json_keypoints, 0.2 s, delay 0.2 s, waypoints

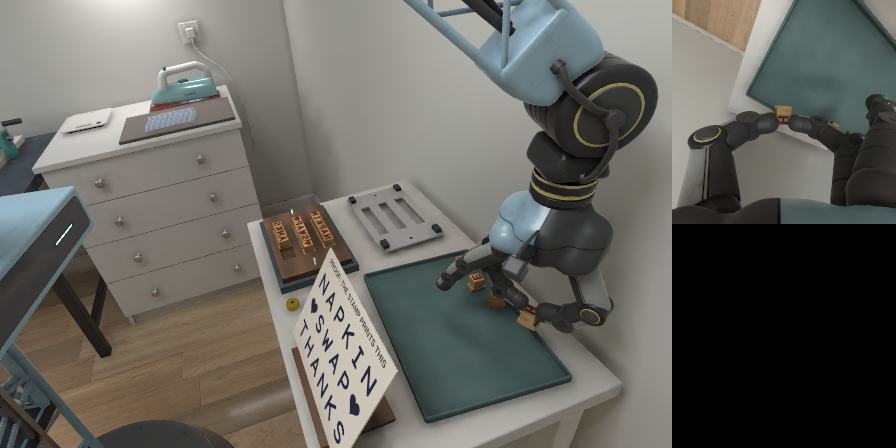R 820 -47 81, -1 2 -100, -62 79 3, 10, tips 0 -19 158, 30 110 168, 0 15 160, -30 110 168. Base. Camera 583 -400 502, 1 82 -57, 99 -9 -12
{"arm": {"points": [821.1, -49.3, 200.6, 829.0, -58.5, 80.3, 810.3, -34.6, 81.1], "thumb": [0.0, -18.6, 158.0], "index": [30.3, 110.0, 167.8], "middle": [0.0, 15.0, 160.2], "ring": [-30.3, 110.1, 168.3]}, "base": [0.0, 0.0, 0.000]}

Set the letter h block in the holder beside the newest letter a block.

{"arm": {"points": [785.7, -8.7, 204.5, 791.8, -15.3, 84.4, 777.6, -1.3, 84.6], "thumb": [0.0, -11.6, 154.9], "index": [30.3, 103.0, 171.8], "middle": [0.0, 5.0, 155.2], "ring": [-30.3, 105.4, 171.6]}, "base": [-0.1, 0.1, 0.000]}
